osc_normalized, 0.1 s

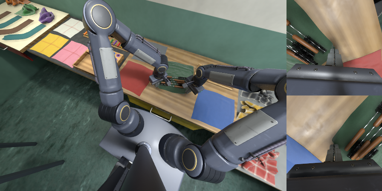R 441 -90 844, 0 0 -100, 54 84 0, 2. L 382 125 842, 1 0 -100, -84 54 0, 2. Base. Head 30 66. Camera 24 30 1464, 35 20 -92, 50 -87 0

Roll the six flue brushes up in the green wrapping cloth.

[-0.059, -0.009, 0.004, -0.001, 0.001, -0.013, 0.94, -0.045, 0.000, 0.005, 0.000, 0.001, -0.023, 0.95, 0.000, 0.000, 0.000, 0.000, 0.000]
